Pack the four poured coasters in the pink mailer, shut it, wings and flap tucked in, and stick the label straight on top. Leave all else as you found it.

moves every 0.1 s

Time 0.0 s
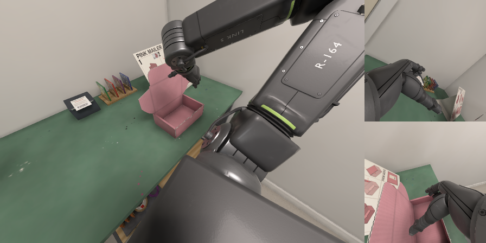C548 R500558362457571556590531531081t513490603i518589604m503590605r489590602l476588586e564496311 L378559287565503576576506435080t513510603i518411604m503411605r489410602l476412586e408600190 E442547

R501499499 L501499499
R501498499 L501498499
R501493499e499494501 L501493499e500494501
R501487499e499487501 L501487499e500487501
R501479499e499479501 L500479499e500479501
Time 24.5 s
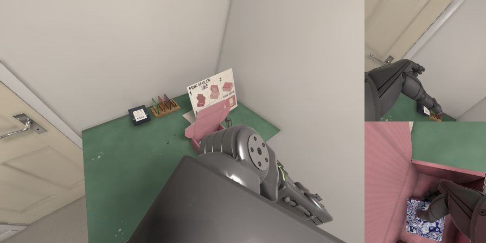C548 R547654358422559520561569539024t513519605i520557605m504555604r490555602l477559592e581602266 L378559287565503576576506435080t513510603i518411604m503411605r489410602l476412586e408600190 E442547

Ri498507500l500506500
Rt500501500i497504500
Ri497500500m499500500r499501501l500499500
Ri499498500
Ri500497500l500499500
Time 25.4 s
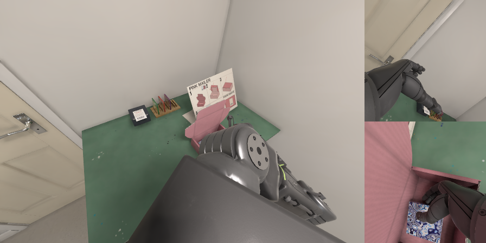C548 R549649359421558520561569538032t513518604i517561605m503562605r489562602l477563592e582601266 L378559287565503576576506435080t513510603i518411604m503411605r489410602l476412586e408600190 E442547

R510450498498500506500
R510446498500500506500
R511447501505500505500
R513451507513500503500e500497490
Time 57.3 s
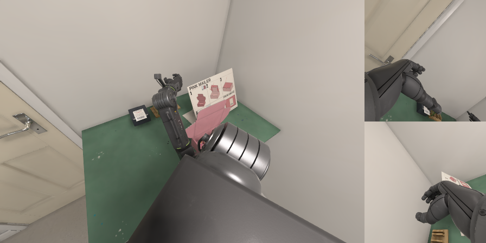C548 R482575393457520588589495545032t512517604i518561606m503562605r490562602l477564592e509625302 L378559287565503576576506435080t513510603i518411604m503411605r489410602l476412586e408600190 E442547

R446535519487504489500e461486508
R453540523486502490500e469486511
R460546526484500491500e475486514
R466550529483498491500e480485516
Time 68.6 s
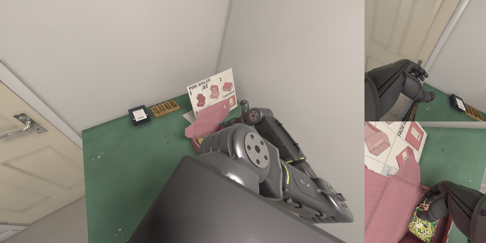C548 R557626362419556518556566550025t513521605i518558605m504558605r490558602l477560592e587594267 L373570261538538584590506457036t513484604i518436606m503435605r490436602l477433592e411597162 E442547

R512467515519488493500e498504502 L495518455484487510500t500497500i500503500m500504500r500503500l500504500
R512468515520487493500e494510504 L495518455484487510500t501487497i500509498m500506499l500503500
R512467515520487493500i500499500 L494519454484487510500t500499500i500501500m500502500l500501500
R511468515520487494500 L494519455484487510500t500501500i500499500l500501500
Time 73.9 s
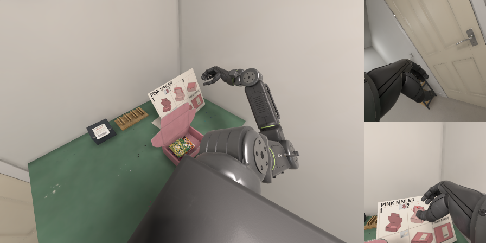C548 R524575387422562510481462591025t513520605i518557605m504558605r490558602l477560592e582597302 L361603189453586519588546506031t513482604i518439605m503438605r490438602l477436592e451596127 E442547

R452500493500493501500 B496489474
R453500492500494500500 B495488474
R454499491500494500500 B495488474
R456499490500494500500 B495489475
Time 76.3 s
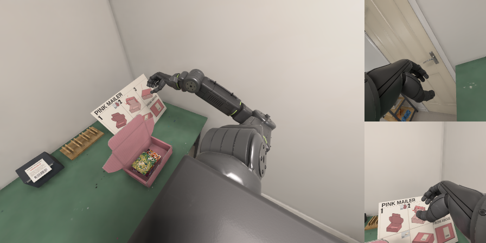C548 R464575370422561488457462582025t513520605i518557605m504558605r490558602l477560592e571589327 L361603189453587519588546506031t513482604i518439605m503438605r490438602l477436592e452596127 E442547

hold
R501499499
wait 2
E507501
E529505
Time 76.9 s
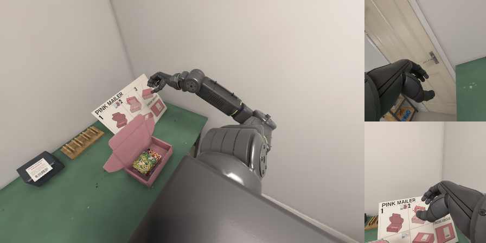C548 R466575370422561488458462582025t513520605i518557605m504558605r490558602l477560592e572589327 L361603190454587519589546505031t513482604i518439605m503438605r490438602l477436592e451596128 E442547

E562510
E594515
E614518
E614518
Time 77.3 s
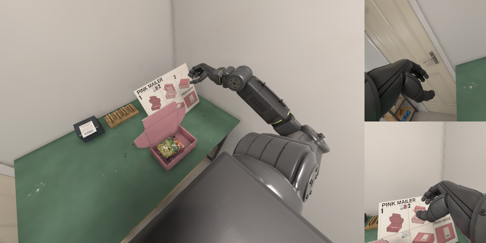C551 R519574374423561517490462592025t513520605i518557605m504558605r490558602l477560592e601588295 L356602244464587535584546473031t513482604i518439605m503438605r490438602l477436592e417595153 E463551

E595515
E561510
hold
hold
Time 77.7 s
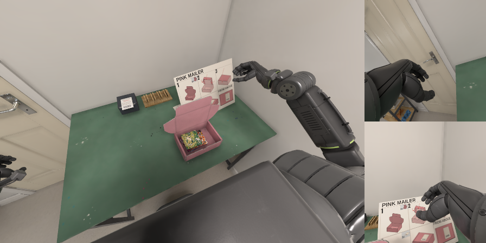C554 R555573365430561537515462591025t513520605i518557605m504558605r490558602l477560592e614587266 L364601282474587543574546452031t513482604i518439605m503438605r490438602l477436592e399594179 E479553

hold
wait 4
R498500500 B500500499
R496500500 B500499498
R493500501500499500500 B499498496
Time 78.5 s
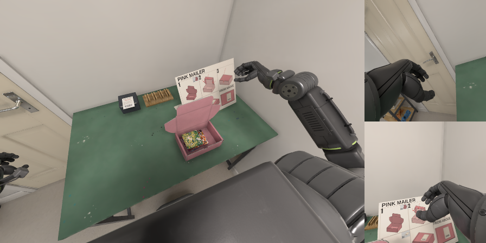C554 R556573364431561538516462591025t513520605i518557605m504558605r490558602l477560592e615587266 L364601283474587543574546451031t513482604i518439605m503438605r490438602l477436592e398594179 E479553

R490499502500498500500 B499497494
R487499503 B498496492
R484499503500498500500 B498495490
R480500504500497500500 B498495488
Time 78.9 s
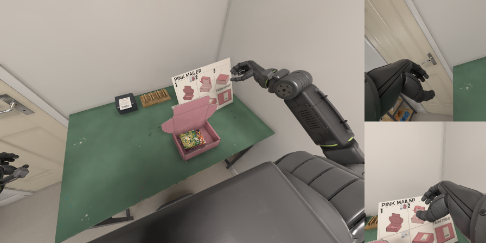C554 R552573365430562536514462591025t513520605i518557605m504558605r490558602l477560592e615585269 L364602283474587543574546451031t513482604i518439605m503438605r490438602l477436592e399594179 E479553

R478499504500497500500 B498494487
R474499505500496500500 B497493485
R471499505500496500500 B497493484
R469500504500496500500 B497492482
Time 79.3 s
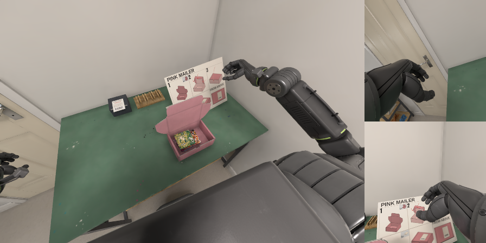C554 R543573367429562533510462592025t513520605i518557605m504558605r490558602l477560592e615582275 L364602283474587543574546451031t513482604i518439605m503438605r490438602l477436592e399594179 E479553

R466499504501495501500 B497492481
R464499505501495501500 B496491480
R462499505500495501500e497480529 B496490479
R460499504500495500500e493482532 B496490478
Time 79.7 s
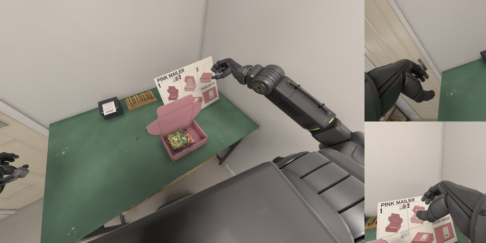C554 R531573369427561529505462592025t513520605i518557605m504558605r490558602l477560592e614578284 L364602283474587543574546451031t513482604i518439605m503438605r490438602l477436592e399594179 E479553

R460499503500494500500 B496490477
R458499503500494500500 B495489476
R455499502500494500500 B495488475
R454499501500494500500e467524532 B495489475
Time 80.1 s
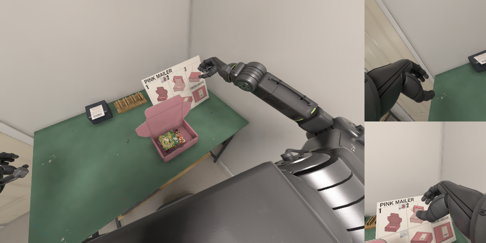C554 R517574370425562525499462593025t513520605i518557605m504558605r490558602l477560592e608578295 L364601283474587543574546451031t513482604i518439605m503438605r490438602l477436592e399594179 E479553

R452499501500493501500e464524531 B496489475
R450498500501493500500 B496488475
R450498499501493500500 B495488474
R451499498501493500500 B495488474
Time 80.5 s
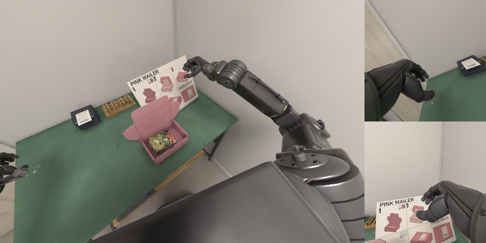C554 R501574371424562519492462592025t513520605i518557605m504558605r490558602l477560592e596586304 L364602283474587543574546451031t513482604i518439605m503438605r490438602l477436592e399594179 E479553

R452499496500493501500 B495489474
R452499495500493501500 B495489475
R452499495500494500500 B495489475
R454499494500494500500 B496489475
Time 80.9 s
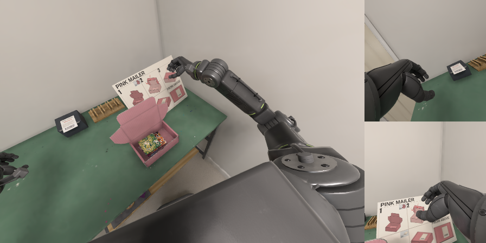C554 R485573370422561513485462591025t513520605i518557605m504558605r490558602l477560592e582591312 L364601283474587543574546451031t513482604i518439605m503438605r490438602l477436592e399594179 E479553

R456499494500494500500 B496489476
R458499495500494500500 B496489477
R459499493500495500500 B496490478
R462499492500495501500 B496491479
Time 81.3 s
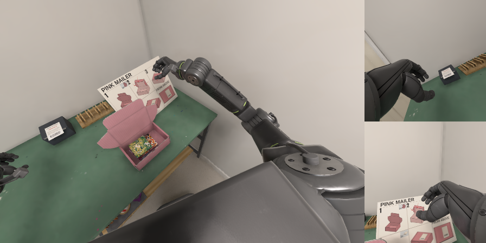C554 R470573368422562507479462590025t513520605i518557605m504558605r490558602l477560592e570593316 L364601283474587543574546451031t513482604i518439605m503438605r490438602l477436592e399594179 E479553

R463499492501495501500 B496491480
R466498492501495500500e473498508 B496491481
R469499493500496500500e475497507 B497492483
R472499494500496500500 B497493484
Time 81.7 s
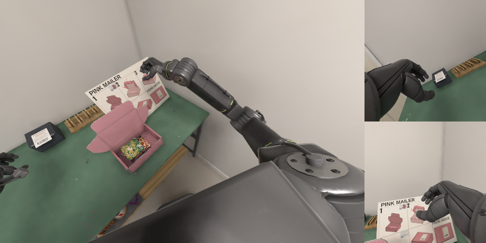C554 R458573365421562503474462589025t513520605i518557605m504558605r490558602l477560592e560593319 L364602283474587543574546451031t513482604i518439605m503438605r490438602l477436592e399594179 E479553

R474499493 B498494486
R476499493500497500500 B498494487
R480499493500497500500 B498495489
R483499495 B498496490
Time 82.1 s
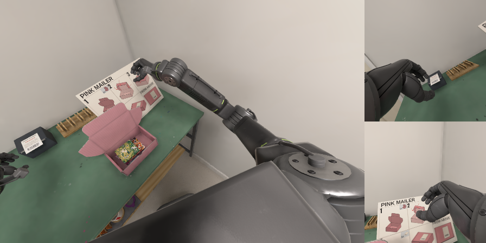C554 R449574363421562500471462588025t513520605i518557605m504558605r490558602l477560592e553592320 L364602283474587543574546451031t513482604i518439605m503438605r490438602l477436592e399594179 E479553

R487499495500498501500 B498497492
R490500496 B499497494
R493500497500499500500 B499498496
hold
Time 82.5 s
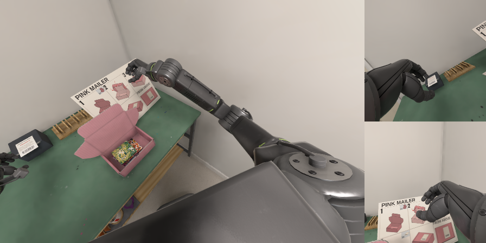C554 R445574362421561499469462587025t513520605i518557605m504558605r490558602l477560592e550593321 L364602283474587543574546451031t513482604i518439605m503438605r490438602l477436592e399594179 E479553

R499499499
hold
hold
hold
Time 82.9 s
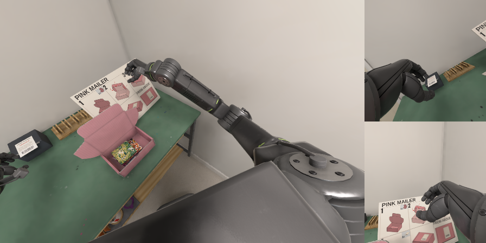C554 R444574362421562498469462587025t513520605i518557605m504558605r490558602l477560592e549592321 L364602283475587543574546451031t513482604i518439605m503438605r490438602l477436592e399594179 E479553

hold
E508499
E531498
E564496
E599494
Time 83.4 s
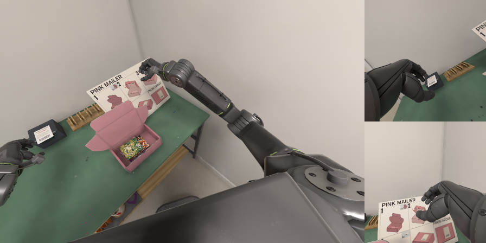C553 R464574368422562510482462591025t513520605i518557605m504558605r490558602l477560592e561592312 L373602302481587546566546441031t513482604i518439605m503438605r490438602l477436592e393595194 E487553

E624492
E634491
E627492
E604494
